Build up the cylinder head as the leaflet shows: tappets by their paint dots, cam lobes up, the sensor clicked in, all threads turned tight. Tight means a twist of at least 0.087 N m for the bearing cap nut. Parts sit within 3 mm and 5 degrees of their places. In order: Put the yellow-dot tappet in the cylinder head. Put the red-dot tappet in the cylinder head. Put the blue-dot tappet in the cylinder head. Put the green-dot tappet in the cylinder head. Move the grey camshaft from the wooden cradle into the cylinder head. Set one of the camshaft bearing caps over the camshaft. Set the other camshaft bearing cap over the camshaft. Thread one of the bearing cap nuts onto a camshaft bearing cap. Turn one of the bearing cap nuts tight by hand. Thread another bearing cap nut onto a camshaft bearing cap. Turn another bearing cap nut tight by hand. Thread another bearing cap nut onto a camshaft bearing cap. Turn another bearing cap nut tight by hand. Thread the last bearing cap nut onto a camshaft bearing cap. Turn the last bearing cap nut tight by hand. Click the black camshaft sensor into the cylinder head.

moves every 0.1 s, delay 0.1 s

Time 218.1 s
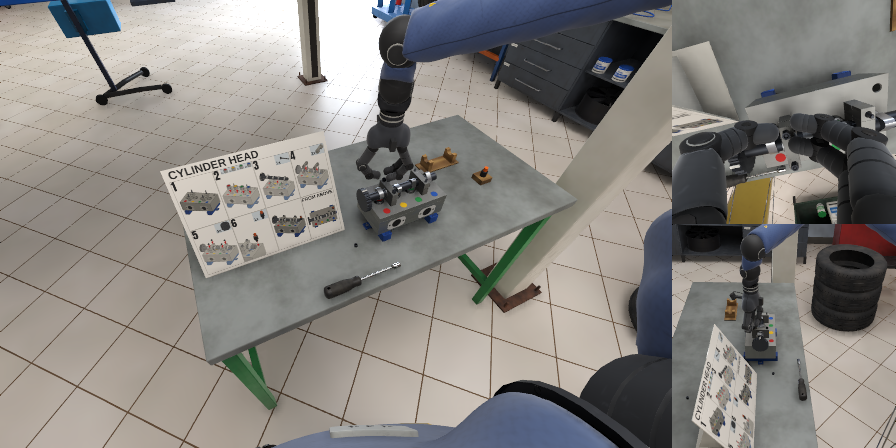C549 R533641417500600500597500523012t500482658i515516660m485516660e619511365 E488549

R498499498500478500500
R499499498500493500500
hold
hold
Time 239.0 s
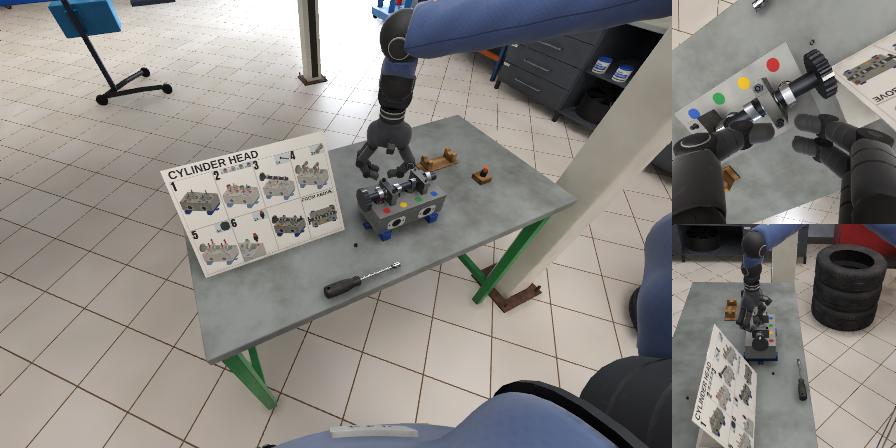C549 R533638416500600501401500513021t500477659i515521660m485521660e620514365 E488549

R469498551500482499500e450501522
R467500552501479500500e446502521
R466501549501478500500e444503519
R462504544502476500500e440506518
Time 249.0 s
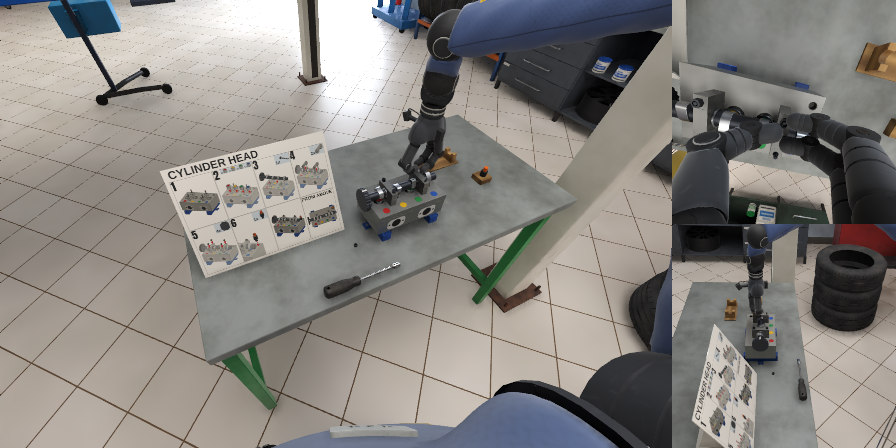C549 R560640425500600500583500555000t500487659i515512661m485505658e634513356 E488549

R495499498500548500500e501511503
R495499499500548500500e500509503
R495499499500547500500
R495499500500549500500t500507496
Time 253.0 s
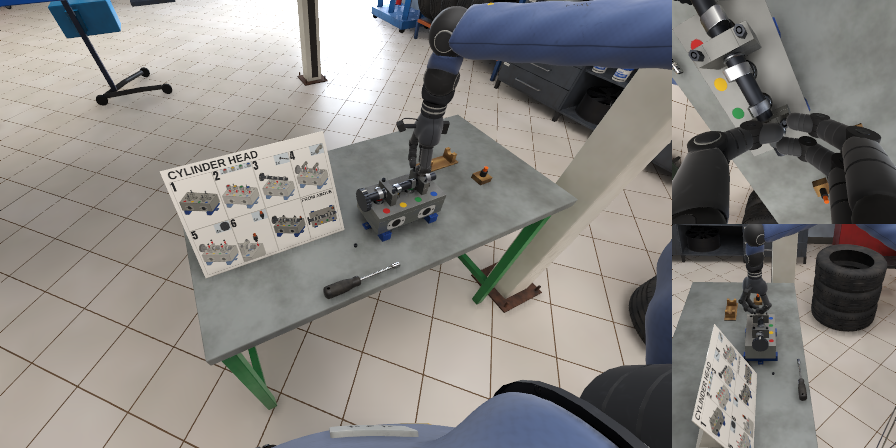C549 R561641426500600500504500600000t500487660i515512661m485502657e640532356 E488549

R499499501500465500500t500497500i500503500m500503500
R499500502500456500500t500496500i500505500m500504500e494494503
R499499502500454500500t500494500i500506500m500509501
R497498502500453500500t500497499i500503499m500510502
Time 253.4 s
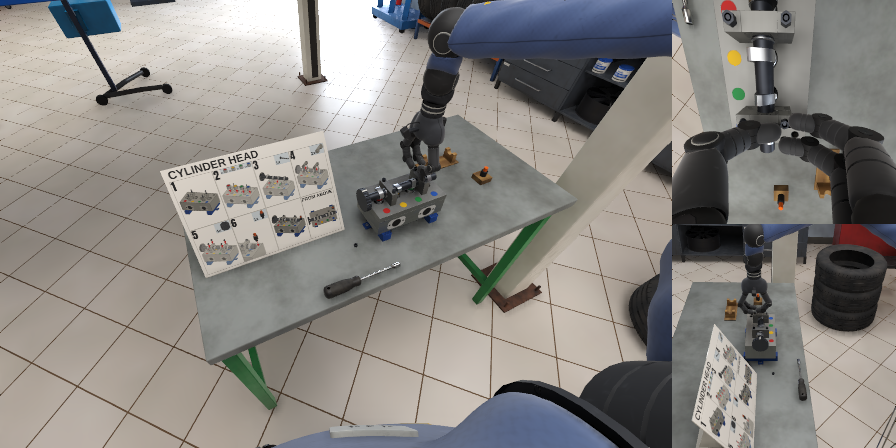C549 R561641427500600500454500589003t500484660i515515661m485505657e638527357 E488549

R496498499501451500500i500500499m500509502e495493502
R495497497501450500500m500505502e494490502
R496497496500450500500m500503501e494491502
R498498495500450499500e496493501
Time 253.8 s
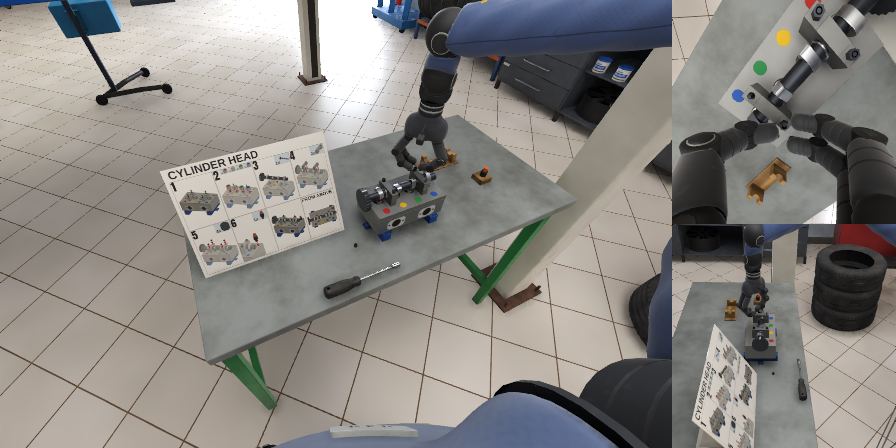C549 R559641427500600500406500535011t500482659i515517661m485515659e636523357 E488549

R499498495500452500500e499494499
R500498495500454500500e499494499
R502498496500455500500e502501499
R503497497500454500500e503501498
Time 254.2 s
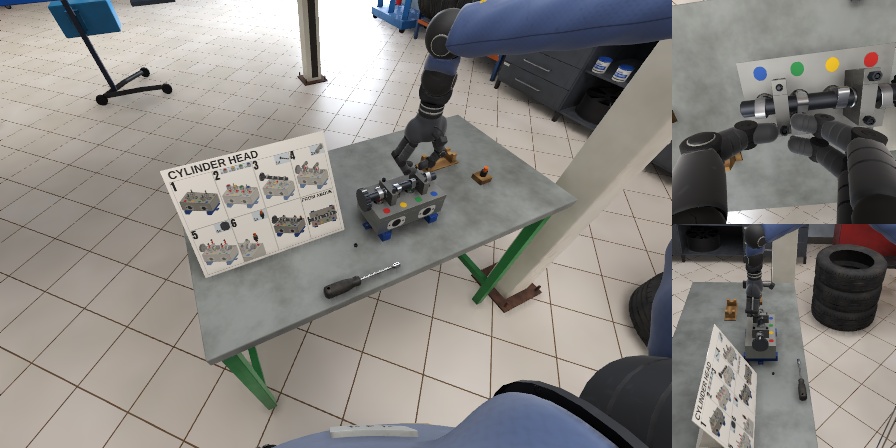C549 R559640426500600500406500466012t500482659i515517661m485516660e636519357 E488549

R504498498500453500500
R502498500501452500500
R500498501501453500500e495492501
R500498502500453499500
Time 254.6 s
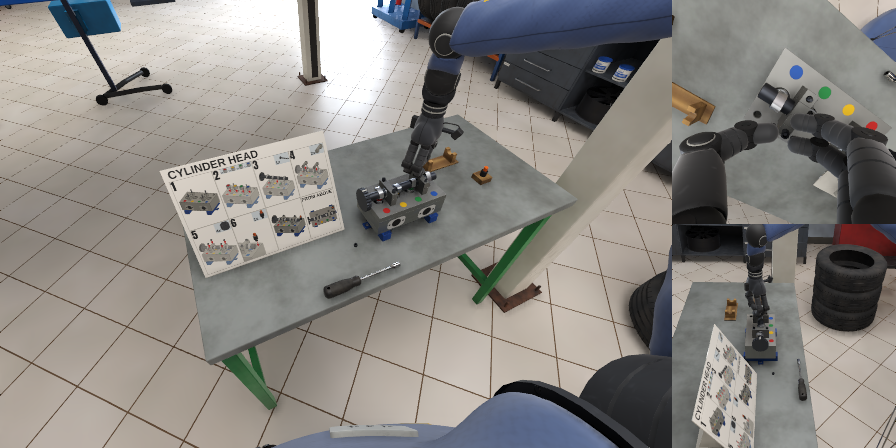C549 R561640426499600500451500413012t500482659i515517661m485516660e636518356 E488549

R499498503500452499500
R498499502500451500500e492492503
R498498502500451500500
R498497502501450500500e492489502
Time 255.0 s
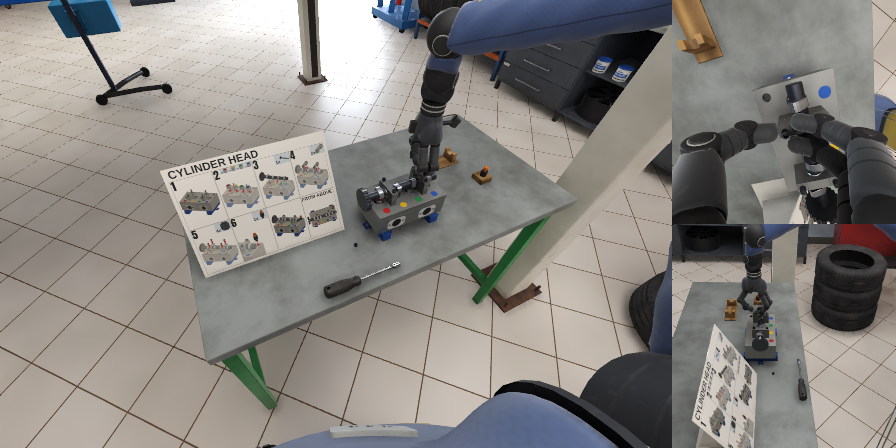C549 R561640427500600500520500402012t500482659i515517661m485516660e633513357 E488549

R497498501500451500500
R496498501500451500500
R496498501500450500500e489490503
R496498500501449500500e489488502
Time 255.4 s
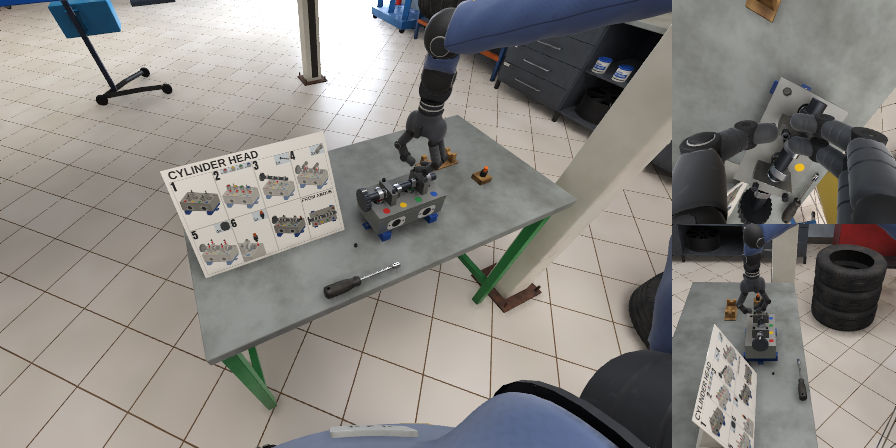C549 R560640429500600500581500442012t500482659i515517661m485516660e629508357 E488549

R495498498501450500500e489488502
R495498498500450500500e489489502
R497498498500463500500e491493502
R499498499500484500500
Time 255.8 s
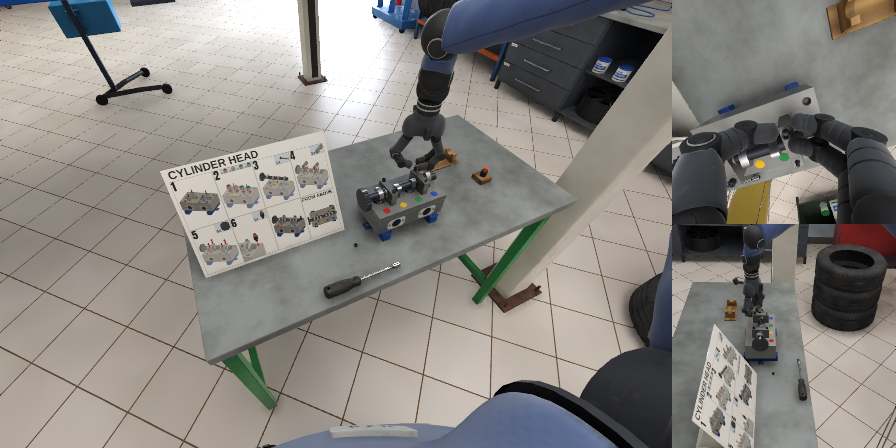C549 R558640429500600500600500504012t500482659i515517661m485516660e624502358 E488549

hold
hold
hold
R499499499500503500500t500501500i500498500
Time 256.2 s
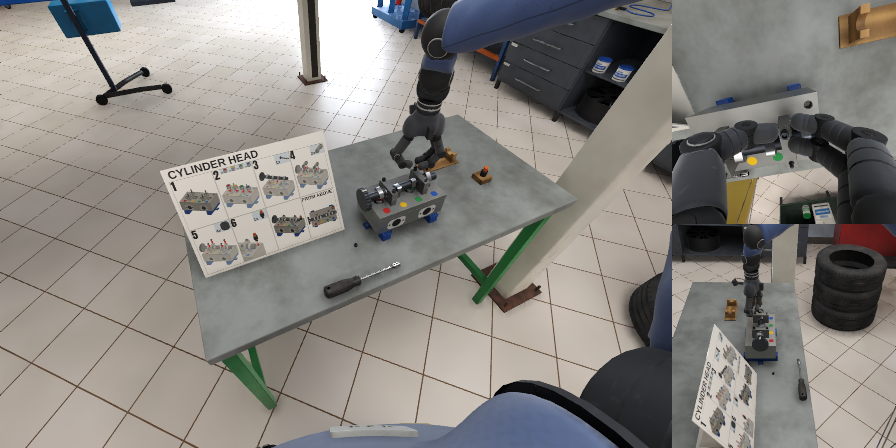C549 R558640429500600500598500518012t500482659i515516661m485516660e624500358 E488549

R500499499500521500500t500506500i500494500m500496501e509516502
R501498499500537500500
R502499499500530500500i500494500m500500501
R500499499500514500500t500504500i500494499m500501499
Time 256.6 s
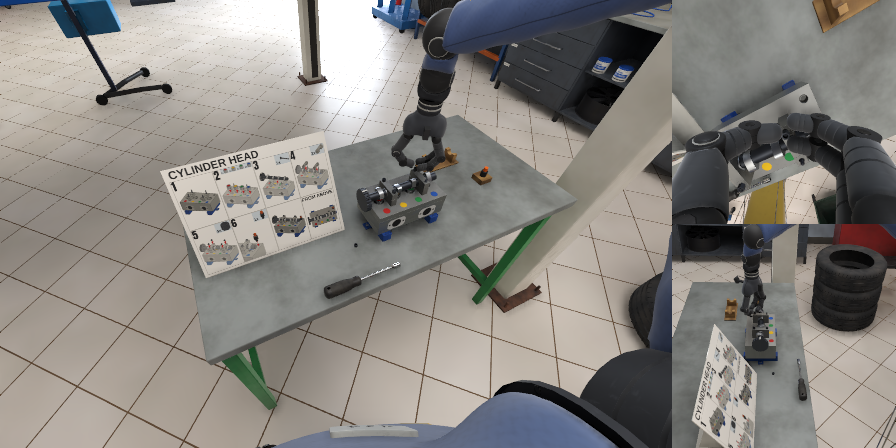C549 R559640429500600500599500484003t500487659i515512661m485514661e627505358 E488549

R498498499500506500500t500504500
R499498499500508500500t500504500
R501499498500523500500t500501498i500498499m500495499
R503499498500540499500t500505495i500495497m500491496e507512500
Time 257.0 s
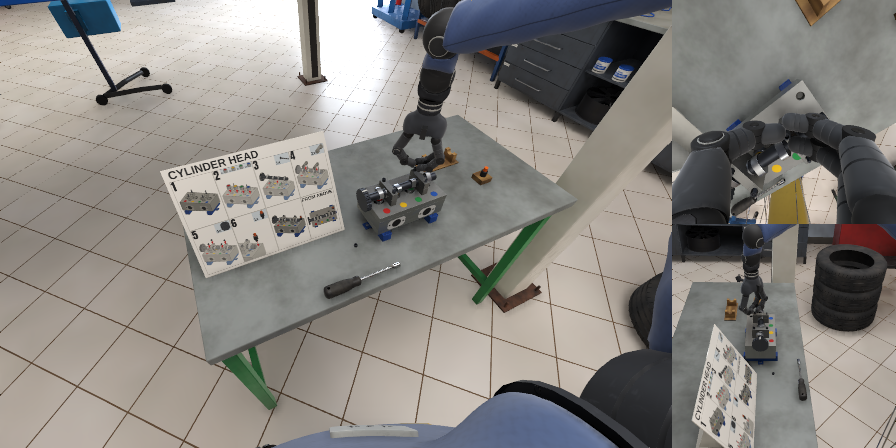C549 R559640429500600500595500468000t500491659i515507660m485516660e628507358 E488549

R503499497500548499500t500510491i500491494m500486493
R502498497500550500500t500512491i500491494e508514500
R502498496501549500500t500513491i500493496m500486493
R502498496500549500500
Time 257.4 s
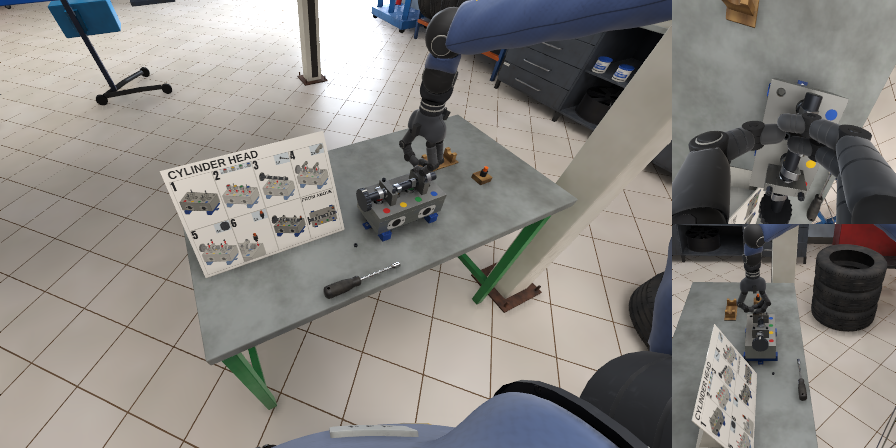C549 R560640428500600500552500414000t500490658i515502657m485515661e632512357 E488549

R501498495500549500500e506513500
R500498495500548500500t500513492i500494497m500485493e504510500
R499498495500548500500e505511500
R499498495500548500500e505512500
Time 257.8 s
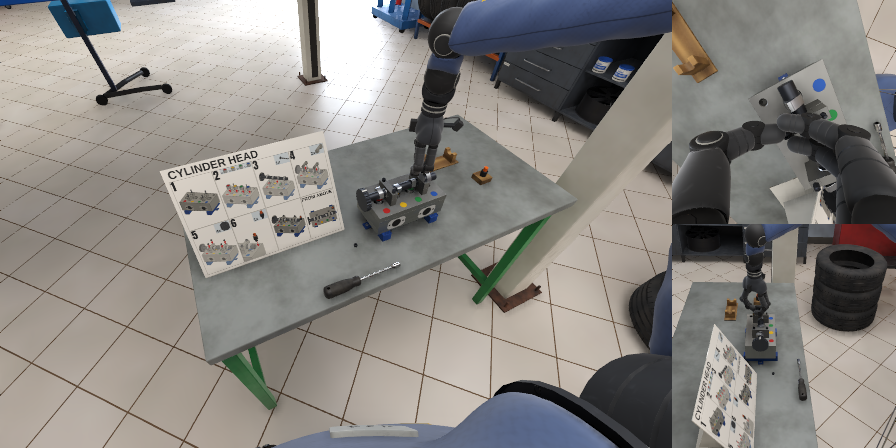C549 R561640427500600500482500402000t500490658i515501657m485515661e635516356 E488549

R498499495500548500500e504512501
R497499495500547500500i500494496m500484491e503512501
R496499496500548500500e503511501
R496499496500548500500e501510502
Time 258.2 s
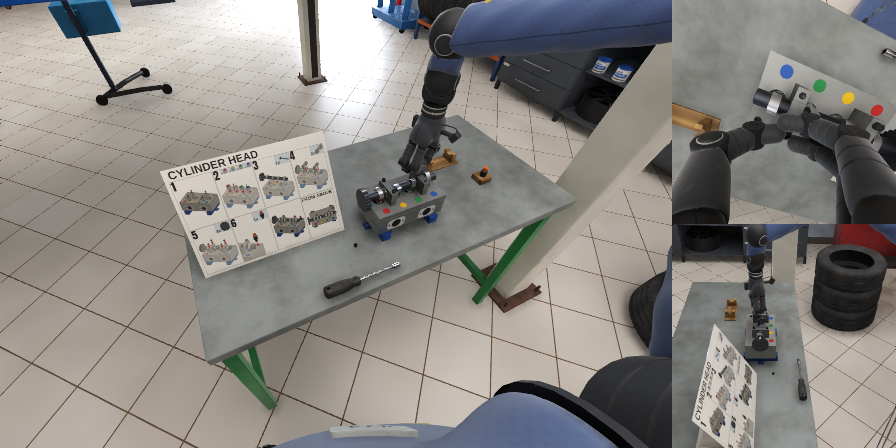C549 R561640425500600501422500438000t500490659i515501657m485515661e637520356 E488549

R495499497500547500500e501510502
R495499497500548500500e500511503
R495499498500548500500e500511503
R494499499500548500500e499509503
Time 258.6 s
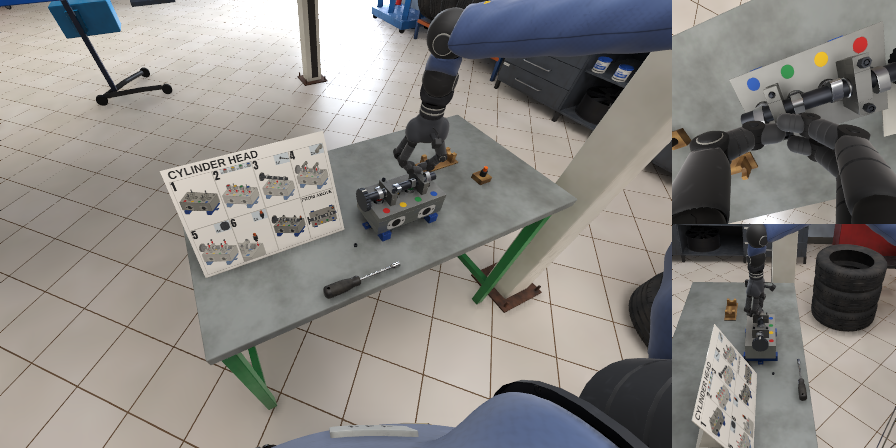C549 R559640424500600501400500505000t500490659i515501657m485515661e638524356 E488549

R494499499500548500500e499510503
R495499500500548501500e499511503
R495499501500548501500e499510503
R495499502500547500500t500512492m500485492e499510503
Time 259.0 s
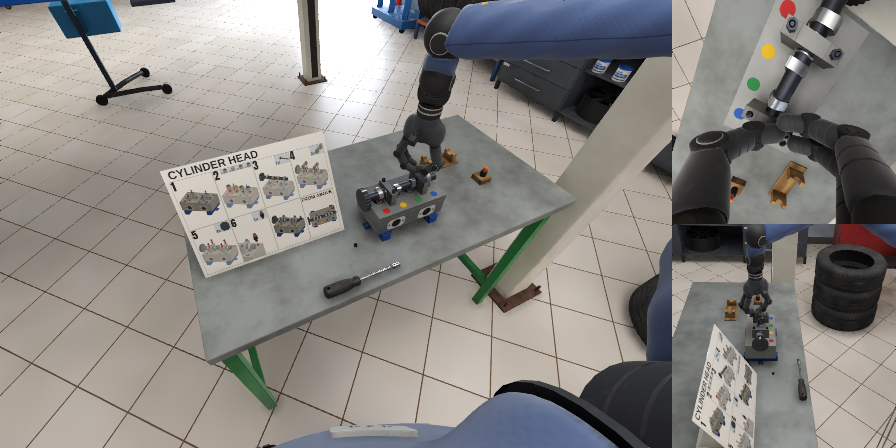C549 R558640424500600500428500570000t500490659i515501657m485515661e638527357 E488549

R496499502500547500500t500506497i500497499m500493497e498508503
R496499503500548500500t500499500i500501500m500501500
R497499502500536500500t500498500i500502500m500502500
R499499500500500500500t500497500i500503500m500504500
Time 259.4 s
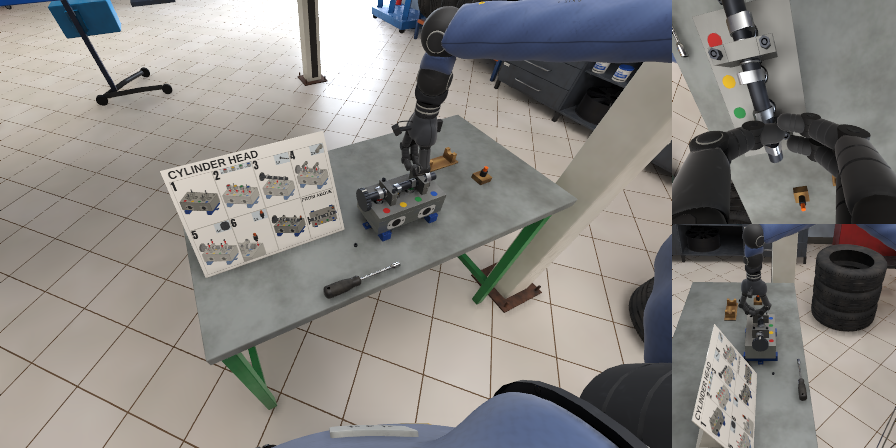C549 R557640426500600500490500599000t500489659i515502658m485515661e637530358 E488549

R500499497500467500500t500496500i500505500m500505500e502495498
R501498495500454500500t500495499i500511501
R502497496501452500500i500511502m500500499
R503498496500452500500t500497500m500497499e503496497
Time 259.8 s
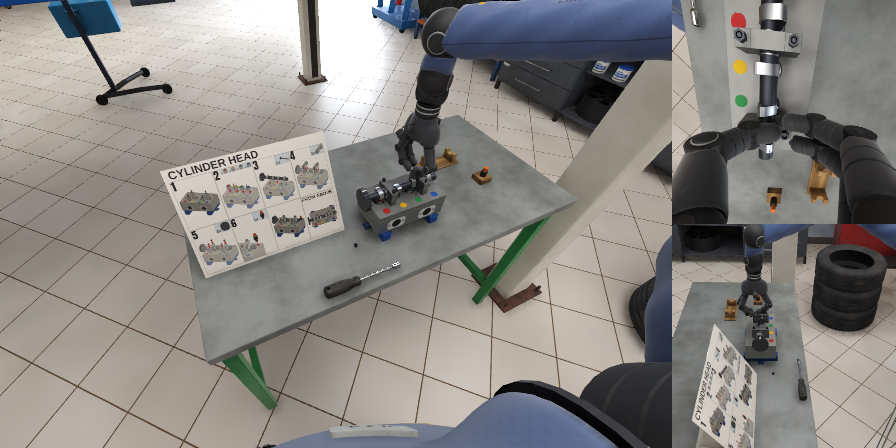C549 R557640425500600500455500589005t500485659i515507658m485519661e637529358 E488549

R503499497500452500500i500505501e499493499
R502498498500452500500
R502498499500452500500
R503499499500453500500e499494499
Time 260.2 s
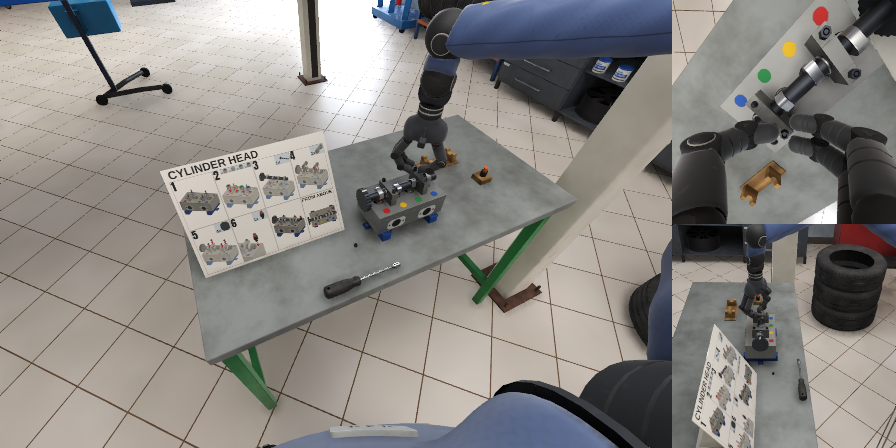C549 R558640424500600500404500529011t500482659i515516660m485516660e638526357 E488549

R503498500500452500500
R502497500500452500500
R502498500500452499500e497494501
R502499501501452499500
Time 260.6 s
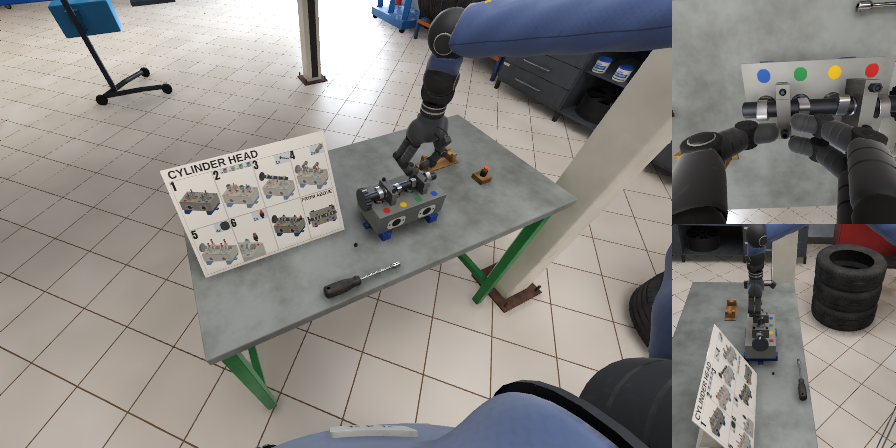C549 R560640425500600500409500459011t500482659i515516660m485516660e638523356 E488549

R501498502501452500500e496492501
R501499502500453500500
R500498502500453500500
R500498502500452500500e493492502
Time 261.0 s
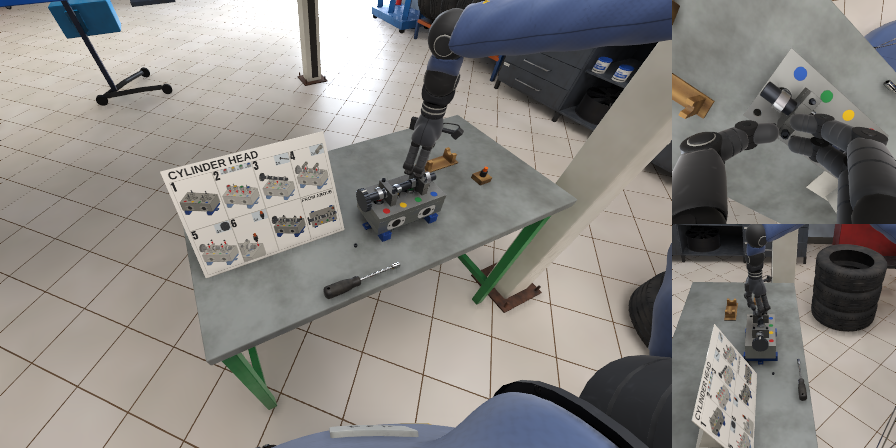C549 R561641426500600500458500409011t500482659i515516660m485516660e636519356 E488549

R499498503500452500500
R498498502501452500500
R497498502501452500500e492491503
R497498501500452500500
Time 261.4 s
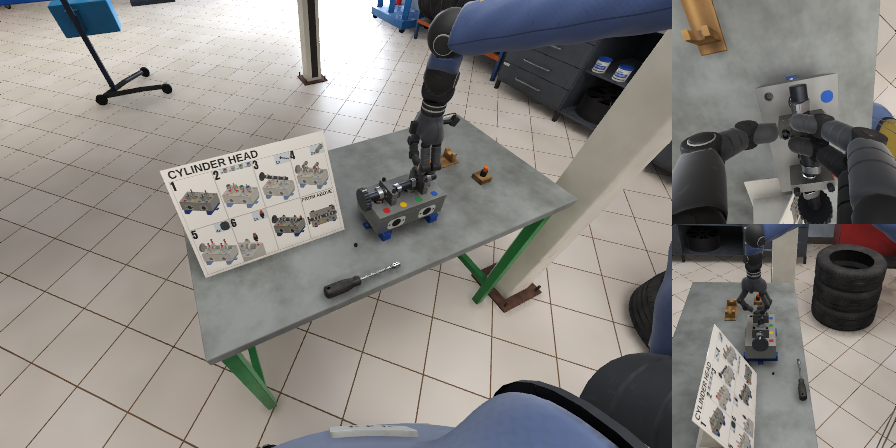C549 R561640428500600500528500404011t500482659i515516660m485516660e634515356 E488549

R497498501500450500500
R496498501501450500500e490490503
R496498500501451500500e488488503
R496498499500459500500
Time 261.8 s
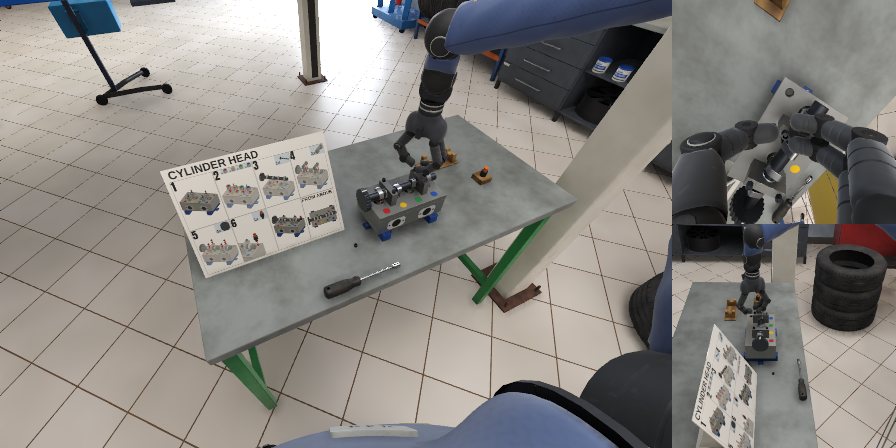C549 R559641429500600500586500448011t500482659i515516660m485516660e630510357 E488549

R498498499500479500500
R499498499
R500499499500500500500
hold
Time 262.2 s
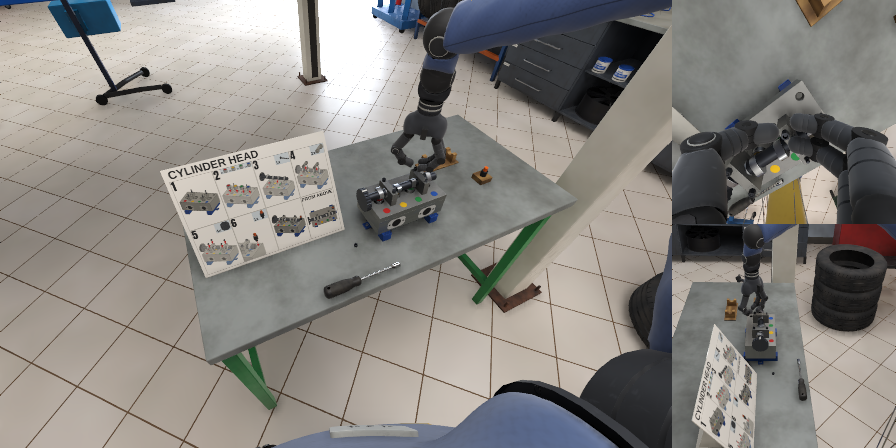C549 R559640429500600500597500474011t500482659i515516660m485516660e628507358 E488549

hold
hold
R499498498500510500500t500506500i500496501m500495500e505511501
R500497498500518500500
R501498499500515500500i500495500m500495500
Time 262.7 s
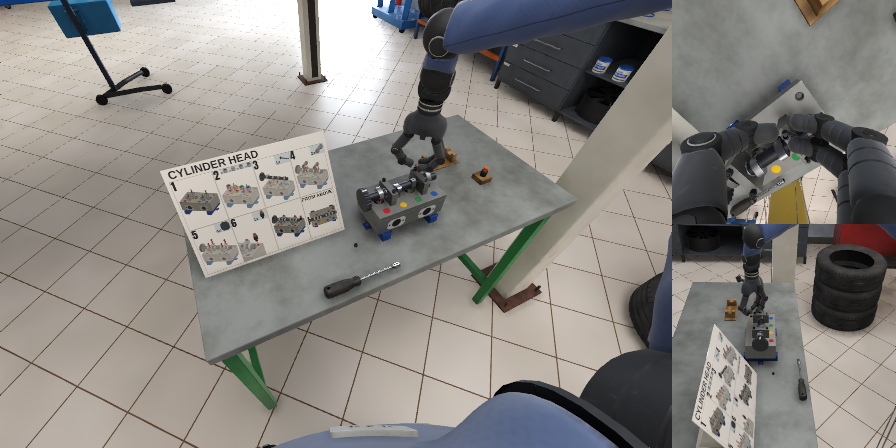C549 R559640429500600500595500468010t500483659i515516660m485516660e629508358 E488549

R499498499501509500500t500504500i500494500m500500499
R498498499501506500500t500504500i500494500
R499498499500507500500t500499500i500500499m500498499
R501499498500523500500t500503497i500498498m500492497
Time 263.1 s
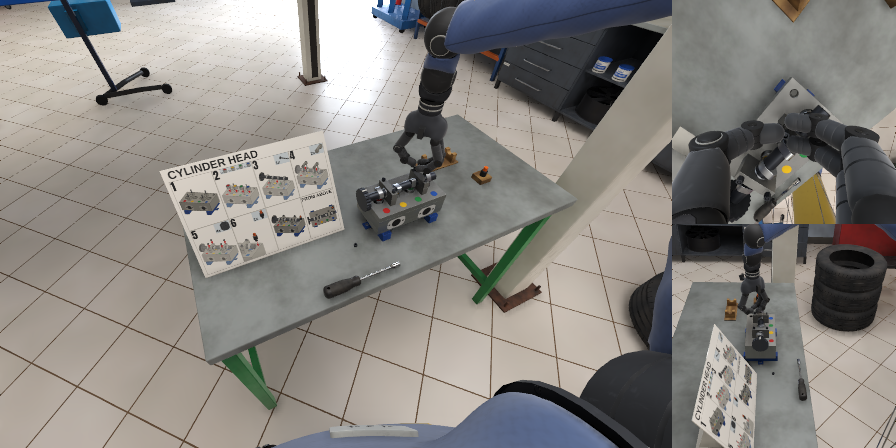C549 R559640429500600501588501453000t500489659i515509661m485515661e630510357 E488549

R502499497500540500500t500507493i500495495m500488494
R502499497500548500500t500512491i500491494m500485492e507513500
R502499497500549500500
R501498496500549500500t500512492i500495498
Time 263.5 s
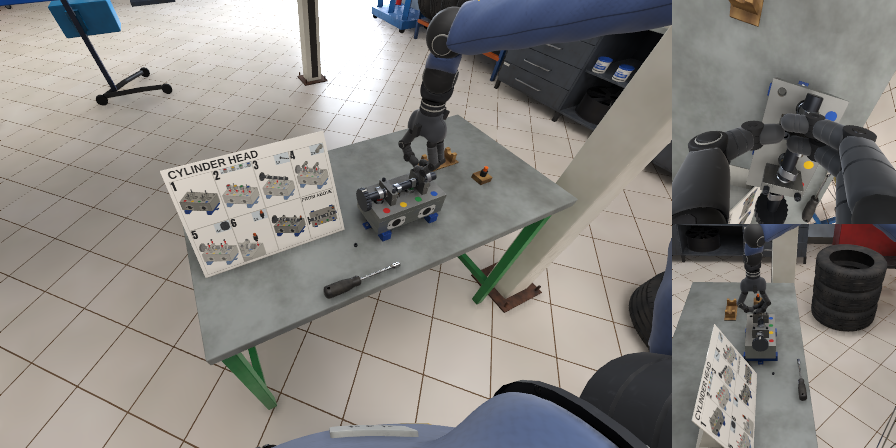C549 R560640428500600500562501422000t500489658i515506657m485514661e633514357 E488549

R501498496500550500500t500512492i500496499m500484492e505512500
R500498495500549500500t500513492e504510500
R499499495500549500500i500496498e503511501
R499499495500548500500i500496498m500483492e505512500
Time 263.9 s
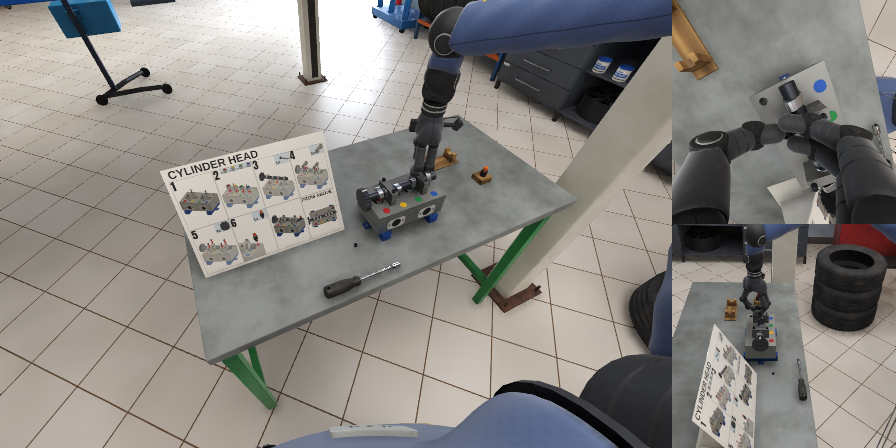C549 R561640427500600501484501401000t500490658i515502656m485515661e636518356 E488549

R498499495500547500500e503512501
R497499495500548500500e501511502
R497499496500547500500e501511502
R496499496500547500500e501511502
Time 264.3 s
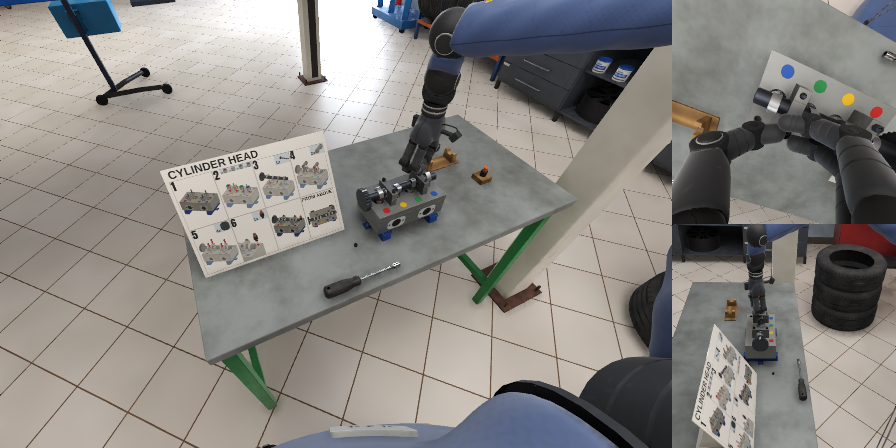C549 R561640425500600501423500436000t500490659i515502657m485514662e638522356 E488549

R496499497500547500500e501510502
R496499497500548500500e501510502
R495499498500548500500t500514490i500495497m500483490e499510503
R495499499500547500500e499510503
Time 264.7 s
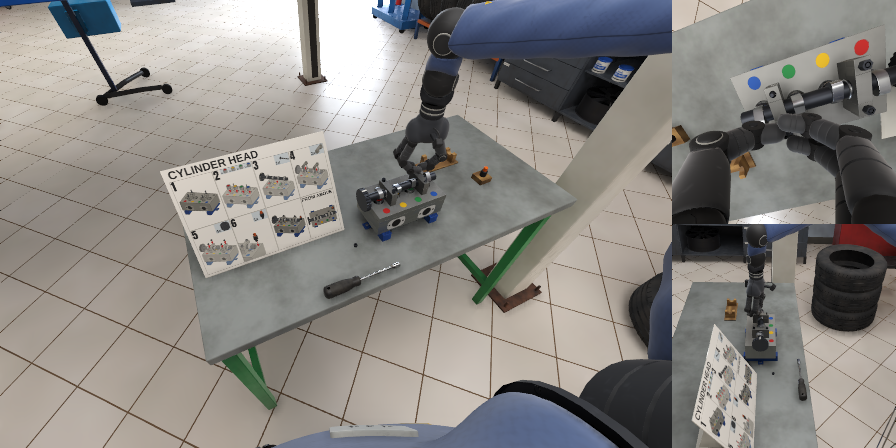C549 R559640424500600501400500502000t500490659i515502657m485514662e639526356 E488549

R495499499500547500500e499509503
R495499500500547501500e500509502
R496499501500548501500e498509503
R496499501500548500500e498508503
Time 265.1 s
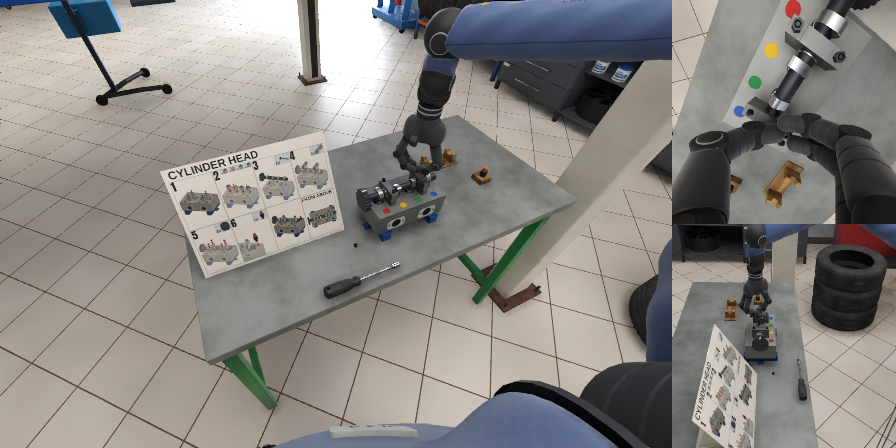C549 R558640424500600501425500566000t500490659i515502657m485514662e639529357 E488549

R496499502500549500500t500511493i500496498m500486493e497509504
R497499503500550500500t500504497i500499499m500494497e497510504
R497499503500549500500t500499500i500501500m500501500
R498499501500526500500t500498500i500502500m500502500
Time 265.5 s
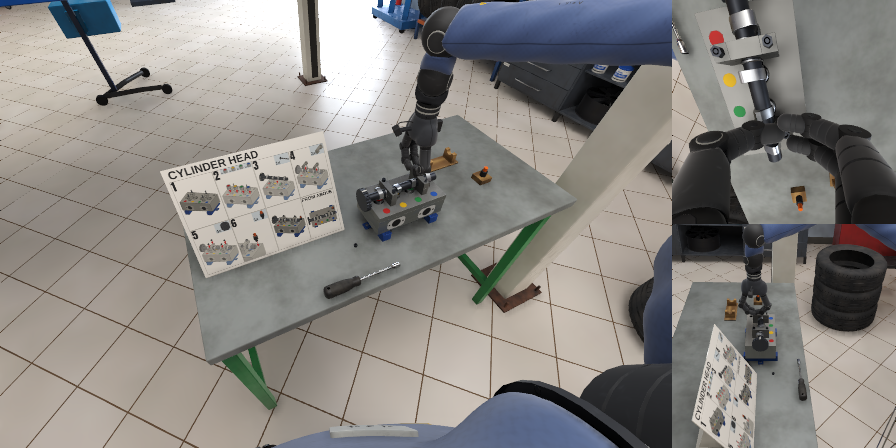C549 R557640426500600500489500599000t500490659i515502657m485514662e638532358 E488549

R499499498500487501500t500497500i500504500m500504500
R501499496500460500500t500495500i500505500m500505500e502496498
R501498495500451500500t500494500i500510502m500503499e501492498
R501497495500452500500t500496500i500509503m500500499e501493498
